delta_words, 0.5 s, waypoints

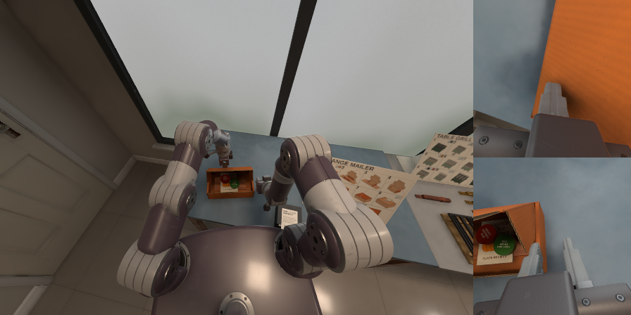R 130 710 393, -8 71 70, 99 -1 11, 31. L -66 740 504, 1 100 3, 9 3 -100, 0. Base. Camera 875, 0 80 60, 100 0 0

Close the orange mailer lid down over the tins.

R right 16 down 3 near 23 tipnear 10 ccw 30 tipright 23 close 15 L right 2 down 37 near 19 tipaway 0 B500500500
